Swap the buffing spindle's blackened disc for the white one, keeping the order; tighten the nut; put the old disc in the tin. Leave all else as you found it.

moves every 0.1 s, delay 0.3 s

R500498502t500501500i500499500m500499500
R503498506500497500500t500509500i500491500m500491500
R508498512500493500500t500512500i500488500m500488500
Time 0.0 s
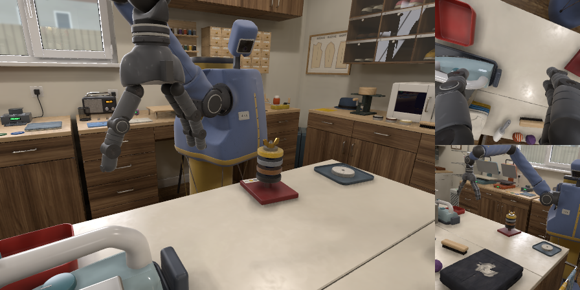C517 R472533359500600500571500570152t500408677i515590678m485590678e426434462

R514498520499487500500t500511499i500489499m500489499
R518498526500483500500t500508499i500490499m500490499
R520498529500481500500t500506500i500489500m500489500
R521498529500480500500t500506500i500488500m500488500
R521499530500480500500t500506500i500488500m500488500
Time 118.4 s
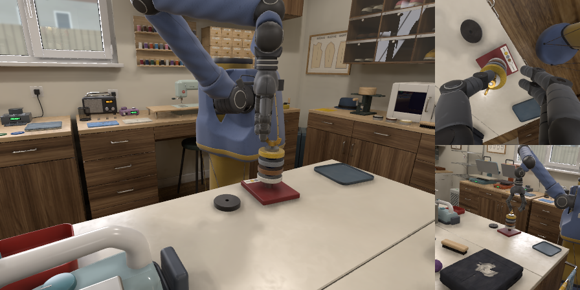C517 R536543437500600500507500600051t500462676i515535678m485535678e441436490

R512498481500487499500
R502499475500487500500t500499501
R489499475500487500500
R479499480500487499500t500496501
R471498491500487499500
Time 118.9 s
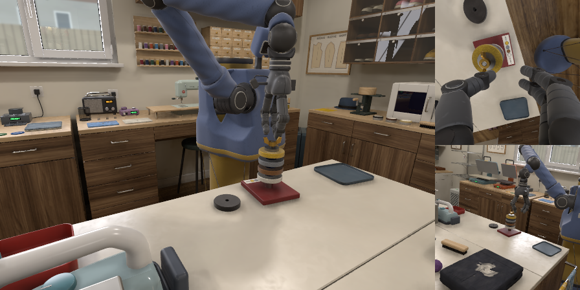C517 R544543432500600500483500599046t500466676i515535678m485535678e449433487

R469499504499487500500t500497500
R475499516499487501500t500499500
R484498524499488501500
R496498526500488501500t500502500
R507498523500487500500
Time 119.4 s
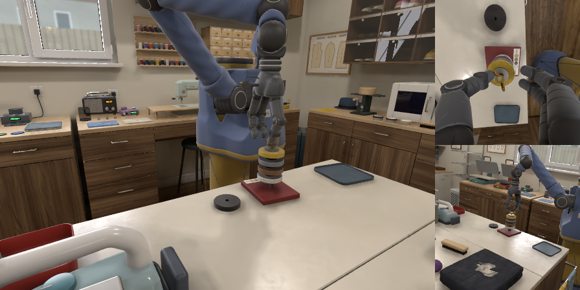C517 R532543427501600500462500593052t500461677i515535678m485535678e441435492

R518499514501487500500t500504499
R524499504501487500500t500504499
R523500490500487500500
R516499480500487500500
R503499473500487500500
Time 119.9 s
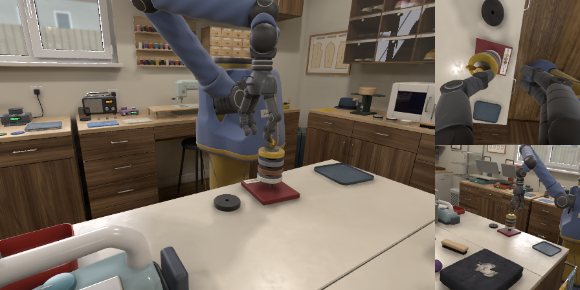C517 R535543437500600500440500580048t500465676i515535678m485535678e442433494

R492499472500487499500t500497501
R480499478500487499500t500496501
R472498487499488500500t500496501
R471498501499488500500
R475498513499487500500
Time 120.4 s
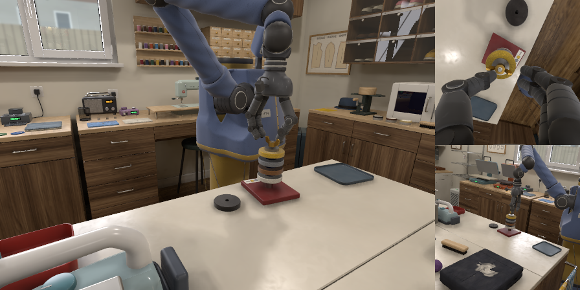C517 R537544425500600501424500566048t500465676i515535678m485535678e447432490

R485498521499487500500
R496499524500487501500t500503499
R509499521500487501500e498502499
R520499515500487501500t500503499e505502491
R525499502500487500500t500501500
